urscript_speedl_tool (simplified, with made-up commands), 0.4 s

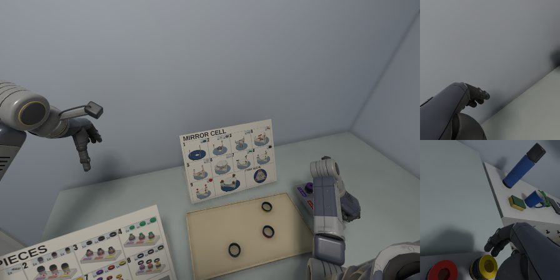R 474 646 363, 0 100 0, 93 0 -37, 42, tips 15 18 124, 24 75 125, 7 75 125, -10 41 64, -22 40 57. L -332 352 382, 0 100 0, 24 0 -97, 96, tips 15 12 123, 21 -106 124, 4 -106 125, -13 -107 122, -28 -104 102. Base. Camera 716, 0 63 78, 100 0 0

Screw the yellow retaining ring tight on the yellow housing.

right: speedl(in_tool([-0.002, -0.003, -0.001, 0.03, 0.01, -1.98]), a=5)
right: rq_move(143)
right: set_thumb([0.000, 0.000, 0.000])
right: set_index([0.000, 0.000, 0.000])
right: set_middle([0.000, 0.000, 0.000])
right: set_ring([0.000, 0.001, 0.005])
right: set_little([0.000, 0.000, 0.005])
left: speedl(in_tool([0.000, 0.001, 0.000, 0.00, 0.00, 0.00]), a=5)
left: rq_move(0)
left: set_thumb([0.000, 0.000, 0.000])
left: set_index([0.000, 0.000, 0.000])
left: set_middle([0.000, 0.000, 0.000])
left: set_ring([0.000, 0.000, 0.000])
left: set_little([0.000, 0.000, 0.000])
set_base([0.000, 0.000, 0.000])
